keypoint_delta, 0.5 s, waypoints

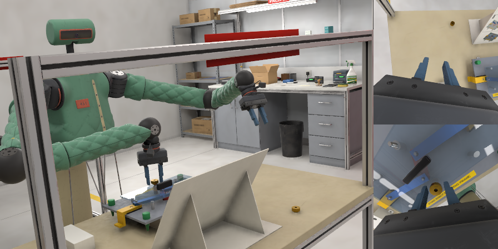R -166 505 1562, 0 100 0, -96 0 -26, 40. L 290 342 1750, 24 84 -49, -90 0 -43, 36. Base. Camera 616, -1 18 98, 100 8 0

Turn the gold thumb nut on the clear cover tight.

R501500500454500543546500457 L500500500 B500500500
